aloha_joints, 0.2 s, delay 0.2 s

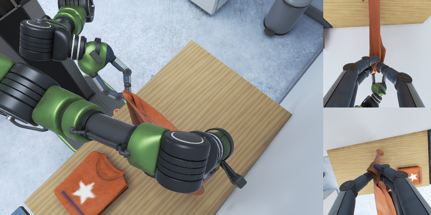R joints -17 60 50 34 -85 114, 780 42 491, 17 0 -98, -10 -100 -2, 0, tips 0 -7 145, 12 0 146, -12 3 146. L joints -47 3 130 -74 -104 -70, 502 44 490, 82 0 -57, 8 99 12, 0, tips 0 3 145, 12 -5 147, -12 -7 148. Torso joints 816. Base. Camera 750 -96 1102, -23 26 -94, 74 67 1
[-0.814, 0.053, 2.266, -1.285, -1.817, -1.225, 0.00, 0.000, 0.003, 0.145, 0.012, -0.005, 0.147, -0.012, -0.007, 0.148, -0.294, 1.056, 0.876, 0.589, -1.483, 1.983, 0.00, 0.000, -0.007, 0.145, 0.012, 0.000, 0.146, -0.012, 0.003, 0.146, 0.816, 0.000, 0.000, 0.000]

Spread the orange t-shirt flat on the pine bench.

[-0.805, 0.046, 2.276, -1.278, -1.812, -1.225, 0.00, 0.000, -0.029, 0.122, 0.012, 0.022, 0.131, -0.012, 0.022, 0.131, -0.300, 1.061, 0.866, 0.584, -1.477, 1.984, 0.00, 0.000, 0.025, 0.123, 0.012, -0.026, 0.130, -0.012, -0.023, 0.131, 0.816, 0.000, -0.050, 0.000]
